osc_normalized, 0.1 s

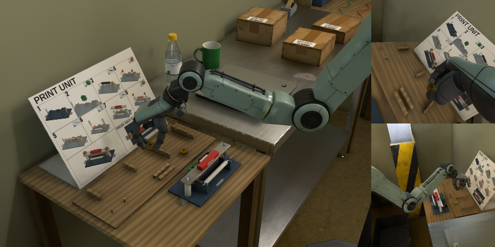R 707 -202 44, 1 0 -100, 92 -39 1, 19, tips 20 37 148, 31 76 150, 8 75 150, -13 50 68. Base. Camera 815 840 813, -17 -81 -56, -98 22 -2

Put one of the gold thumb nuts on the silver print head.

[-0.051, 0.109, 0.055, -0.002, -0.003, 0.083, 0.93, 0.000, 0.006, 0.000, 0.000, 0.000, 0.000, 0.000, -0.007, -0.004, 0.000, 0.012, -0.003, 0.000, 0.000, 0.000]
